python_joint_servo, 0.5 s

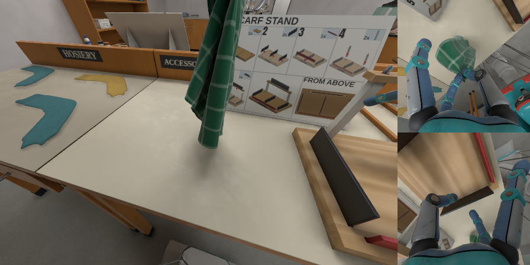R joints 59 63 -59 130 80 -92 -30, 344 -236 148, 0 -1 -100, -29 96 -1, 35, tips 0 -24 123, 94 0 110, 0 24 123, -96 0 109. L joints 106 38 -76 94 -69 92 -14, 415 54 333, -1 0 -100, -4 -100 0, 0, tips 0 4 123, 75 0 122, 0 -9 123, -84 0 118. Torso joints 479. Base. Head 16 43. Camera 156 23 277, 70 20 -68, 28 -96 0
right.servo_j([1.023, 1.098, -1.037, 2.263, 1.403, -1.605, -0.526])
right.gripper.move(0.035)
right.move_thumb(0.000, -0.024, 0.123)
right.move_index(0.094, 0.000, 0.110)
right.move_middle(0.000, 0.024, 0.123)
right.move_ring(-0.096, 0.000, 0.109)
left.servo_j([1.856, 0.667, -1.319, 1.640, -1.208, 1.603, -0.244])
left.gripper.move(0.000)
left.move_thumb(0.000, 0.004, 0.123)
left.move_index(0.075, 0.000, 0.122)
left.move_middle(0.000, -0.009, 0.123)
left.move_ring(-0.084, 0.000, 0.118)
torso.move(0.479)
base.move(0.000, 0.000, 0.000)
head.move(0.279, 0.749)

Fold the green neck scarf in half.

right.servo_j([1.061, 1.002, -1.068, 2.238, 1.388, -1.628, -0.560])
right.move_index(0.097, 0.000, 0.108)
right.move_ring(-0.096, 0.000, 0.108)
left.servo_j([1.629, 0.906, -1.372, 1.906, -1.376, 1.487, -0.292])
left.move_thumb(0.000, -0.027, 0.094)
left.move_middle(0.000, 0.032, 0.081)
torso.move(0.480)
head.move(0.277, 0.747)
